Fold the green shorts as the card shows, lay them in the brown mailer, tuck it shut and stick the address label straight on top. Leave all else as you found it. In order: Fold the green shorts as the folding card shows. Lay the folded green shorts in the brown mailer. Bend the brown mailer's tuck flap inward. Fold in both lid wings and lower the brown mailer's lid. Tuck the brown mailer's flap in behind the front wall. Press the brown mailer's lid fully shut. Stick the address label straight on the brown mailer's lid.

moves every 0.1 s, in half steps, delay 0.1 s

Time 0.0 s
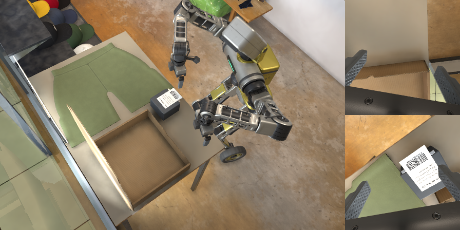C561 R522805470500600500526500404110e529762540 L549804393500600499526499404110e619757379

hold
B500500497
B500500489
B500500479
R499500502 B500500468
L497500501 B500500458
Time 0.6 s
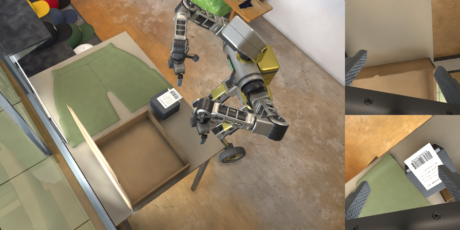C561 R521805474500600500522500402110e531762543 L545804396500600499522499403110e615757379

B500500449
B500500441
B500500435
R499500502 L499500502 B500500429
B500500425
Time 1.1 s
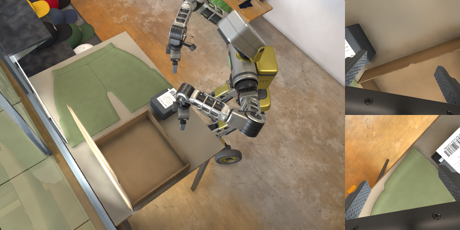C561 R519805496500600500501500400110e542762560 L525804415500600499501499400110e592757382

B500500422
B500500421
B500500422
B500500424
B500500427
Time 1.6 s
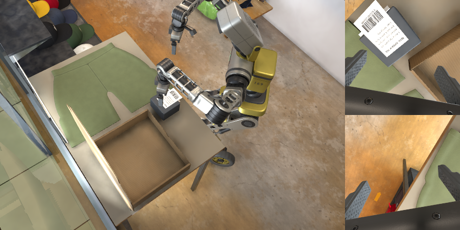C561 R523805525500600500471500404110e564762580 L505804446500600499472499404110e560756395

B500500431
B500500437
B500500444
L501500498 B500500453
B500500462
